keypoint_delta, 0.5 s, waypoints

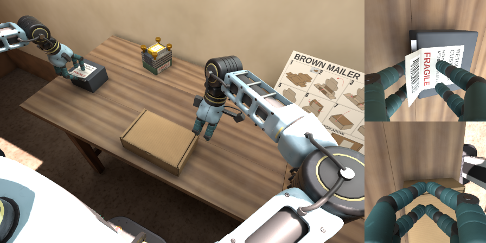R 96 523 342, -8 99 -15, -46 -17 -87, 0, tips 19 -5 131, 19 8 131, -19 6 131, -19 -6 131. L -414 572 663, 14 95 28, 42 -31 86, 30, tips 18 22 131, 19 -24 131, -19 -25 131, -19 23 132. Base. Camera 1512, 4 81 59, 100 -5 0

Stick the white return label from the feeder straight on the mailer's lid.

R501499501502501503498500495t500503499i500495498m500495498r500504498 L500496498491505483508493517t500488500i500509500m500509500r500489500 B500500500
